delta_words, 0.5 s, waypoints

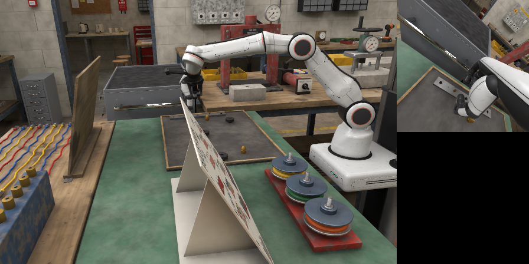R -61 443 1407, 1 100 1, -17 0 99, 23, tips 24 35 155, 24 98 156, 9 61 105, -14 57 94, -30 56 84. Base. Camera 501, -1 37 93, 100 3 0

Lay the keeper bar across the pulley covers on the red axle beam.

R left 27 down 11 near 5 tipaway 0 open 1t500500500i500500500m500500500r500500500l500500501 B500500500
